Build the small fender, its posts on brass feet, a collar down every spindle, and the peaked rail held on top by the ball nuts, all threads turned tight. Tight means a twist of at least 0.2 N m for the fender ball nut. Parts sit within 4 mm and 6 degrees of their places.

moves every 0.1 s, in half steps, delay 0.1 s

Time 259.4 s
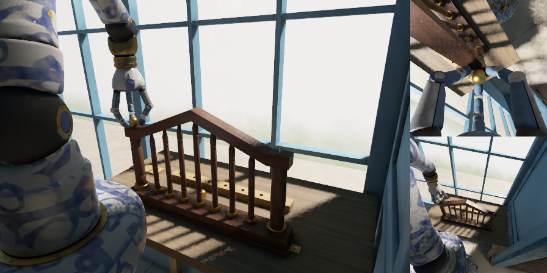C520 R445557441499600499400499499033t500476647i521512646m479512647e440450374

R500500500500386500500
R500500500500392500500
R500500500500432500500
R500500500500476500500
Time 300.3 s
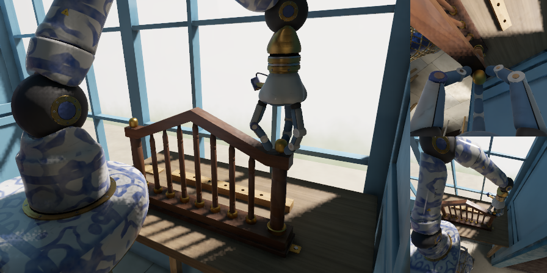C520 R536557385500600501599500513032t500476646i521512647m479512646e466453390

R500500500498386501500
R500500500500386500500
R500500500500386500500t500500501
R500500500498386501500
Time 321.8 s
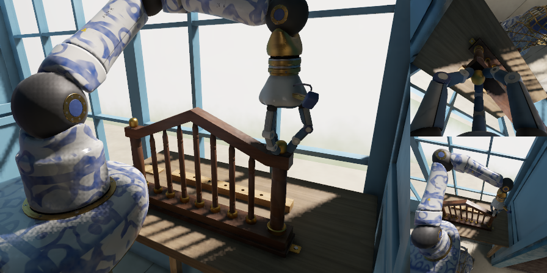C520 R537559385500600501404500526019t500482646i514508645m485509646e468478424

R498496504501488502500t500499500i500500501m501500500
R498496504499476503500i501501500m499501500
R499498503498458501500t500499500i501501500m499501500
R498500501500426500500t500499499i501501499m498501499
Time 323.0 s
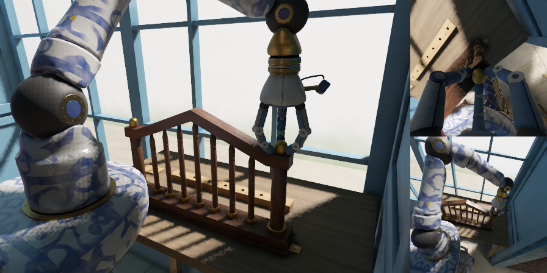C520 R536558385500600500494500400028t500478645i519511645m481511646e466460405

R500498500500384500500
R500498500500382500500
R500500500500382500500i499499500
R500500500500382500500e503488467
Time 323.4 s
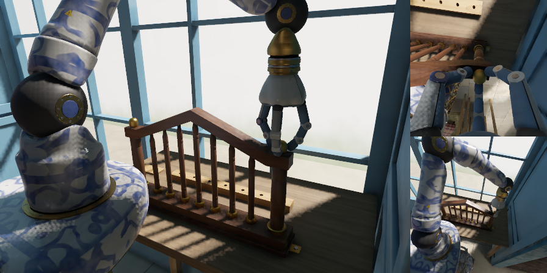C520 R536558385500600500574500432028t500478645i519511645m481511646e466455395

R500498500500384500500i499500500
R500498500500384500500
R501500497498382501500t500499500i501500500m499501500
R502500499498382501500t500498501i502501501m498501500
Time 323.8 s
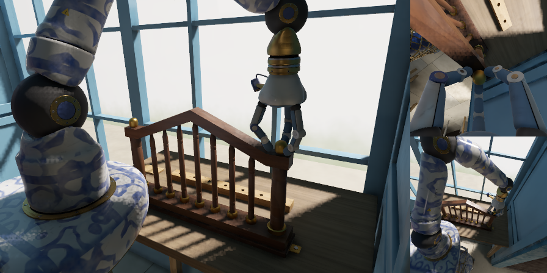C520 R536558385500600501599500513028t500478645i518510645m481511646e467453389

R500500500500382500500
R500500500500382500500
R499500498500382500500i501501500
R500500500500382500500i501501500
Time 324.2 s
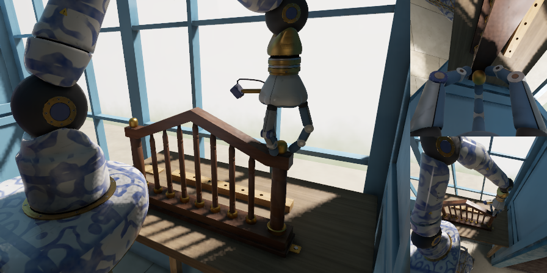C520 R536558385500600500552500585031t500476646i520511646m479512646e468451382

R500498500498384501500
R500500500498384501500t500499500
R500500500500390500500
R500500500500430500500e500500496
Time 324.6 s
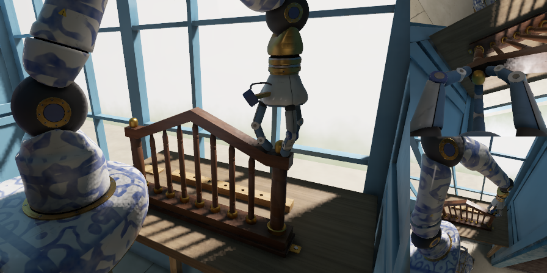C520 R536558385499600500468500595032t500476646i521512646m479512646e469451378

hold
hold
R500500500500500500500
hold
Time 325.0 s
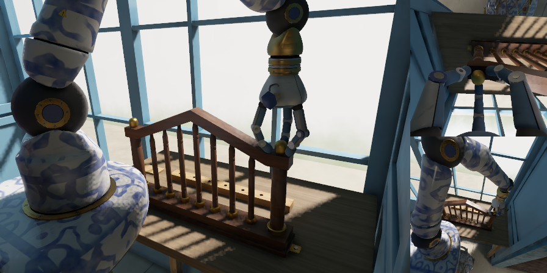C520 R536558385500600500449500586033t500475646i521512646m479512646e468451379

hold
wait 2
R500498500500502500500t500505500i496498500m504497500
R500498500500506500500t500511500i491495500m509495500
R500500500500518500500t500507497i491495496m509495496
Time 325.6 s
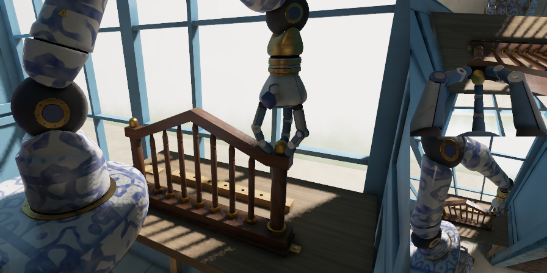C520 R536558385500600500451500587025t500480647i517510647m482510647e468451379

R500500500500532500500t500500501i499500500m499500500
R500500500500562500500t500508497i492495496m509494496
R499500498500592500500t500520491i477488487m523485486
R500500500500606500500t500530482i466481474m535479473
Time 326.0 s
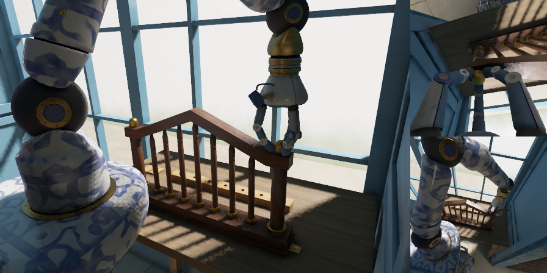C520 R536558385500600500494500600020t500483646i515508646m484510646e468451381

R500498500502608499500t500530481i465481471m535478470
R500498500502606499500
R500498500500606500500i464483471
R500498500500608500500m533476471e497506528
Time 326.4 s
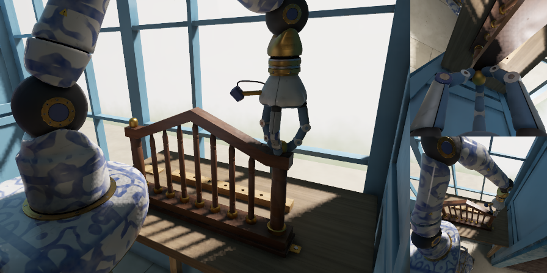C520 R536558385500600500567500574018t500484646i516506645m486511646e468452384

R500498500500608500500i463484472
R500498500500606500500
R499498498500606500500
R499498498500608500500i463485471m533475470
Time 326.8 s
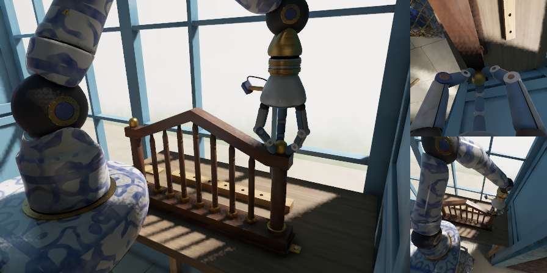C520 R537559385500600500600500503018t500484646i515506645m486511646e467454390

R499498498502608499500
R499498498502608499500e496512534
R496498498500608500500
R496498498498608501500
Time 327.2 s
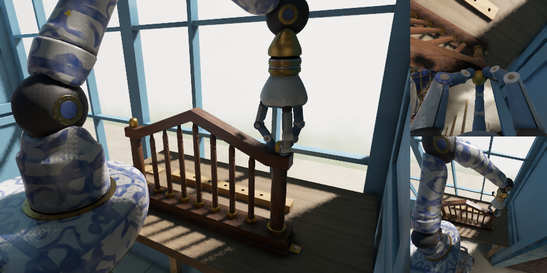C520 R537559385500600501571500429018t500484646i515507646m486511646e466456397

R496498498500606500500i463485471m532474471
R496496498500606500500
R494496499500602500500
R494498499500580500500
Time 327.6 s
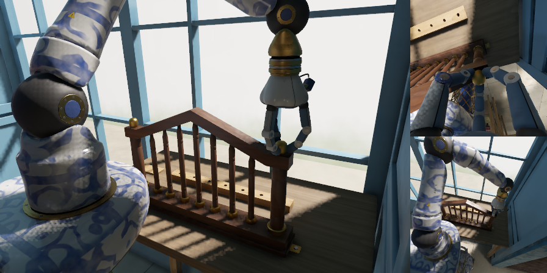C520 R537559385500600500500500400018t500484646i515508646m485511646e466460405

R494496499501554502500
R494496499501542502500e500514522
R494496499500540500500
R493496500500540500500
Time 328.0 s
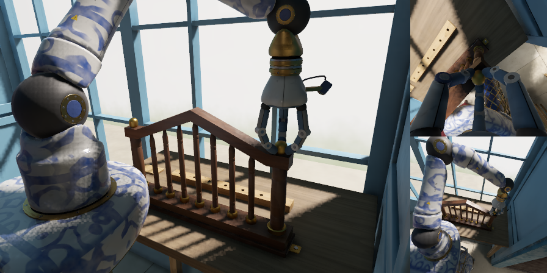C520 R537559385500600501464501407018t500484646i515508646m486511646e466464410

R493496500500540500500
R494496502501540502500
R494496502499538503500
R494496502498538501500i462486471m531473471
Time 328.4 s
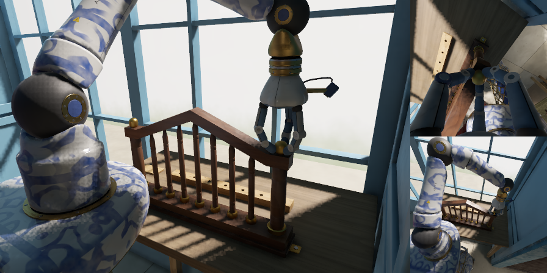C520 R537559385500600500438500422018t500484646i515507646m486511646e466466413

R494496502500540500500
R494496502500540500500
R494496502501538502500
R494496502501528502500
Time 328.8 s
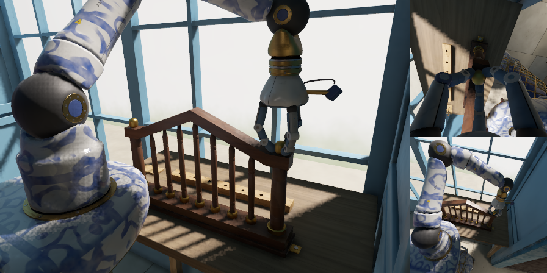C520 R537559385500600500418500443018t500484646i515507646m486511646e466469416

R494496502500518500500
R494496502500514500500i461488470m530472471
R494496502501514502500
R494496502501514502500
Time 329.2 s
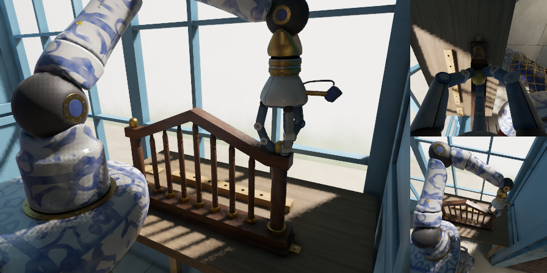C520 R537559385500600500412500453018t500483646i515506646m487511646e467470417

R494496502500514500500
R494496502500514500500t501529481i460489470m529471471
R494496502501514502500
R498498501500496500500
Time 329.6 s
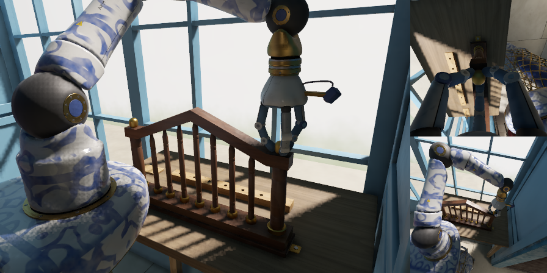C520 R537559385500600500407500462018t500483646i515507645m487511646e467471418

hold
Rt501529481m528470471
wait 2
Rt501519490i476489485m522482484
Rt500503498i495498498m504496498
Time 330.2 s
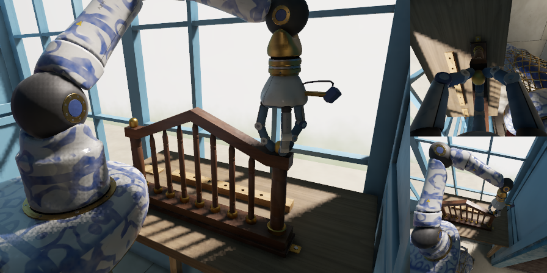C520 R537559385501600500409501458018t500483646i514508646m486510646e466470418

Rt500499500i500501500m499500500
Rt500499500i500501500m498500500
Rt500499500i500502500m498500500
Rt500499499i501501499m498501499
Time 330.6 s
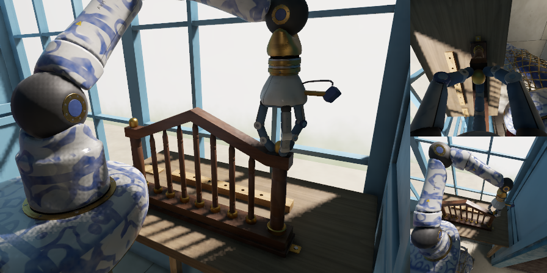C520 R537559385500600500409501459023t500480647i518509647m484512646e466470418

Rt500493499i505504499m493503500
Rt500486500i512508500m488505501
Rt500483501i515510501m485507501
Rt500483501i516510501m484508501
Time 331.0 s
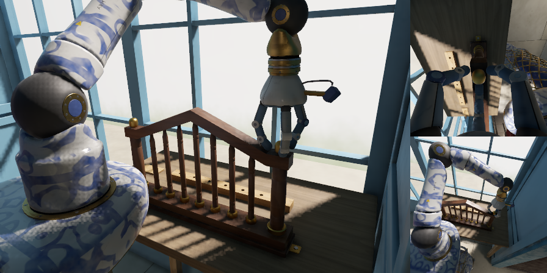C520 R537559385500600500409500459047t500467646i528516646m475516646e466470417

Rt500483500i515509500m480511500
Rt500483500i516509500m474514500
Rt500483500i516509500m468518498
Rm466518497
